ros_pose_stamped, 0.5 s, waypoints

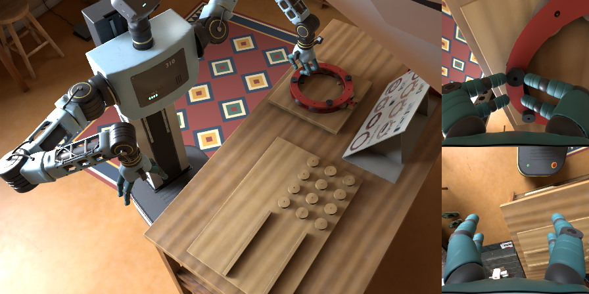R 355 -240 214, 0 0 -100, 0 100 0, 112, tips 19 -66 131, 19 66 131, -19 66 131, -19 -66 131. L 224 555 53, -1 0 -100, 100 -3 -1, 21, tips 19 19 108, 19 -19 108, -19 -16 107, -19 16 107. Base. Camera 1030 -386 1248, -49 32 -81, 62 78 -7
right_pose: {position: {x: 0.3551, y: -0.2404, z: 0.2141}, orientation: {x: 0.000, y: -1.000, z: 0.001, w: 0.001}}
right_gripper: {position: 0.1117}
right_thumb: {thumb_x: 0.0186, thumb_y: -0.0659, thumb_z: 0.1311}
right_index: {index_x: 0.0186, index_y: 0.0657, index_z: 0.1312}
right_middle: {middle_x: -0.0186, middle_y: 0.0657, middle_z: 0.1312}
right_ring: {ring_x: -0.0186, ring_y: -0.0657, ring_z: 0.1312}
left_pose: {position: {x: 0.2245, y: 0.5546, z: 0.0530}, orientation: {x: -0.717, y: -0.697, z: 0.002, w: 0.006}}
left_gripper: {position: 0.0213}
left_thumb: {thumb_x: 0.0185, thumb_y: 0.0187, thumb_z: 0.1077}
left_index: {index_x: 0.0186, index_y: -0.0188, index_z: 0.1084}
left_middle: {middle_x: -0.0186, middle_y: -0.0162, middle_z: 0.1070}
left_ring: {ring_x: -0.0186, ring_y: 0.0164, ring_z: 0.1070}
base: {forward: 0.0000, left: 0.0000, turn_left: 0.000}

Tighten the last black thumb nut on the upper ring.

right_pose: {position: {x: 0.3552, y: -0.2404, z: 0.2140}, orientation: {x: 0.000, y: -1.000, z: 0.000, w: 0.000}}
right_thumb: {thumb_x: 0.0186, thumb_y: -0.0658, thumb_z: 0.1312}
left_pose: {position: {x: 0.2154, y: 0.5581, z: 0.0530}, orientation: {x: -0.878, y: -0.478, z: 0.001, w: 0.006}}
left_gripper: {position: 0.0056}
left_thumb: {thumb_x: 0.0185, thumb_y: 0.0151, thumb_z: 0.1069}
left_index: {index_x: 0.0186, index_y: -0.0120, index_z: 0.1051}
left_middle: {middle_x: -0.0186, middle_y: -0.0119, middle_z: 0.1056}
left_ring: {ring_x: -0.0186, ring_y: 0.0121, ring_z: 0.1056}
base: {forward: -0.0001, left: -0.0001, turn_left: 0.000}
